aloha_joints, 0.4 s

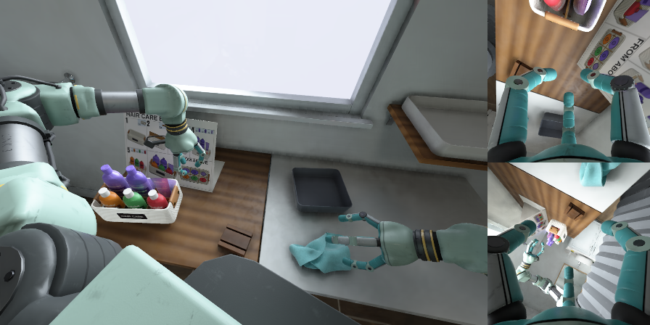R joints 62 51 -80 114 -89 53 23, 407 -67 215, -6 78 -62, -99 -12 -5, 105, tips 0 -60 147, 52 30 147, -52 30 146. L joints 105 75 -117 110 117 -92 -44, 403 439 226, 0 0 -100, 25 97 0, 42, tips 0 29 146, 25 -15 147, -25 -15 146. Torso joints 485. Base. Head 30 46. Camera 96 42 722, 60 35 -72, 50 -86 0
[1.830, 1.317, -2.038, 1.917, 2.039, -1.607, -0.764, 0.29, 0.000, 0.029, 0.146, 0.025, -0.015, 0.147, -0.025, -0.015, 0.146, 1.078, 0.894, -1.401, 1.991, -1.548, 0.918, 0.405, 0.74, 0.000, -0.060, 0.147, 0.052, 0.030, 0.147, -0.052, 0.030, 0.146, 0.485, 0.000, 0.000, 0.000, 0.526, 0.799]

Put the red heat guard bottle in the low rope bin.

[1.828, 1.292, -2.032, 1.907, 2.046, -1.604, -0.752, 0.30, 0.000, 0.028, 0.147, 0.026, -0.014, 0.146, -0.025, -0.015, 0.146, 1.078, 0.895, -1.401, 1.992, -1.548, 0.917, 0.405, 0.74, 0.000, -0.061, 0.147, 0.052, 0.031, 0.146, -0.052, 0.031, 0.146, 0.485, 0.000, 0.000, 0.000, 0.525, 0.799]
